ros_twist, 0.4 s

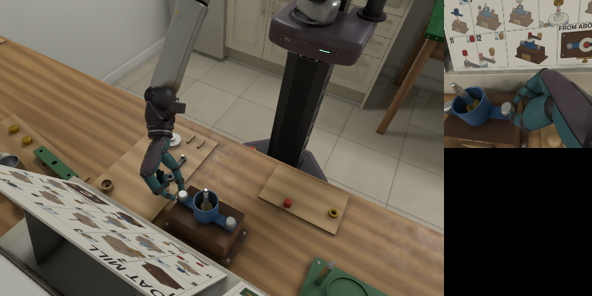R 700 -56 107, 11 69 -71, 99 -17 0, 8, tips 12 28 125, 16 59 125, 6 44 74, -10 40 66, -21 39 59. Base. Camera 1005 243 730, -58 -33 -74, -52 85 3

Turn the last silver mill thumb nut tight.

twist: {linear: {x: -0.038, y: 0.046, z: -0.003}, angular: {x: 0.00, y: 0.00, z: 0.00}}
gripper: {position: 0.005}
thumb: {thumb_x: 0.006, thumb_y: 0.006, thumb_z: -0.001}
index: {index_x: 0.001, index_y: 0.004, index_z: -0.001}
middle: {middle_x: 0.000, middle_y: 0.000, middle_z: 0.000}
ring: {ring_x: 0.000, ring_y: 0.000, ring_z: 0.000}
little: {little_x: 0.000, little_y: 0.000, little_z: 0.000}
cmd_vel: {linear: {x: -0.001, y: 0.000}, angular: {z: 0.004}}
